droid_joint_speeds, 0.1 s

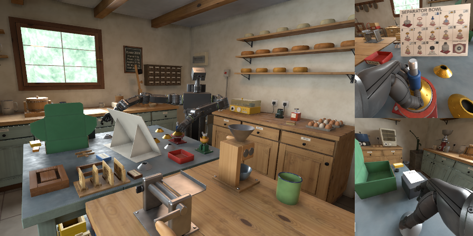R joints 110 72 -121 56 60 -50 110, 551 -730 121, 58 -9 -81, -15 -99 0, 53, tips 12 -4 105, 16 85 105, 4 38 74, -9 33 56, -18 33 50. L joints 94 4 -106 65 96 -28 57, 605 -169 82, -19 -56 -81, -95 32 0, 18, tips 14 -18 91, 14 -60 92, 5 -37 56, -8 -35 50, -18 -34 45. Torso joints 603. Base. Camera 2095 -114 491, -98 -4 -20, -4 100 2

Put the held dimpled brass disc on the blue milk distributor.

[0.00, 0.00, 0.00, 0.00, 0.00, 0.00, 0.00, 0.25, 0.000, 0.000, 0.000, -0.001, 0.009, -0.001, 0.000, 0.000, 0.000, 0.000, 0.000, 0.000, 0.000, 0.000, 0.000, 0.00, 0.00, 0.00, 0.00, 0.00, 0.00, 0.00, 0.82, 0.000, 0.000, 0.000, 0.000, 0.000, 0.000, 0.000, 0.000, 0.000, 0.000, 0.000, 0.000, 0.000, 0.000, 0.000, 0.000, 0.000, 0.000, 0.00]
